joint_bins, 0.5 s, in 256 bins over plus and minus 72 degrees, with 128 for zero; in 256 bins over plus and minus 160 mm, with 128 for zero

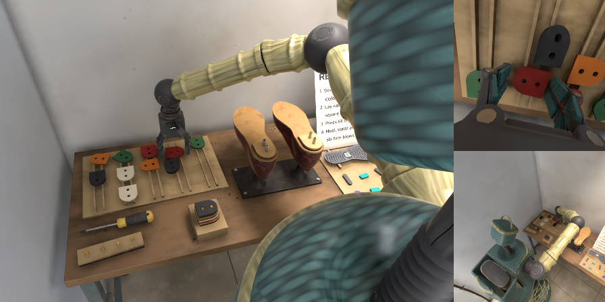R joints 103 15 53 78 -68 -62 64, 857 -9 34, 0 -1 -100, 19 98 -1, 76. Torso joints 639. Base. Camera 2 204 822, 66 -32 -67, -41 -91 3

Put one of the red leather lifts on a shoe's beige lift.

128 128 128 128 128 128 128 134 128 128 128 128
